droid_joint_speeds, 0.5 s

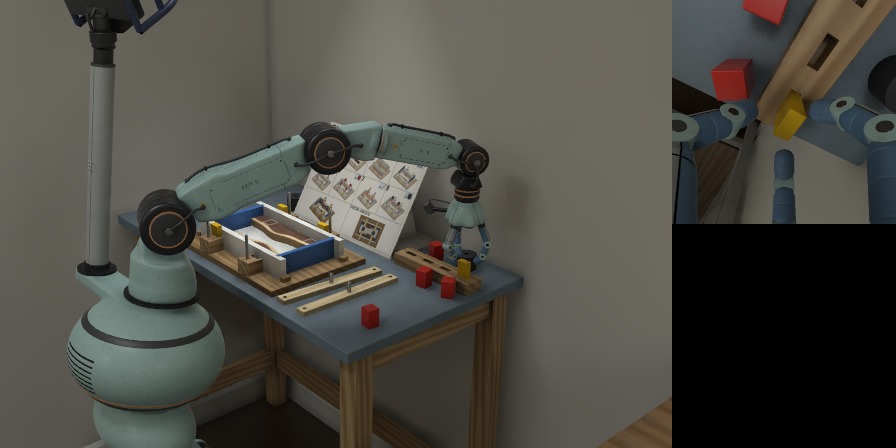R joints 26 56 41 4 76 -26, 602 -297 87, 0 0 -100, 100 -1 0, 47, tips 0 -31 146, 27 16 147, -28 16 146. Torso joints 270. Base. Camera -866 -1520 931, 61 70 -37, 75 -66 0

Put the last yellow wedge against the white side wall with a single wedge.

[0.00, 0.02, 0.02, 0.00, -0.04, 0.00, 0.79, 0.000, 0.018, 0.000, -0.016, -0.009, 0.000, 0.012, -0.007, 0.000, 0.000, 0.000, 0.000, 0.000]
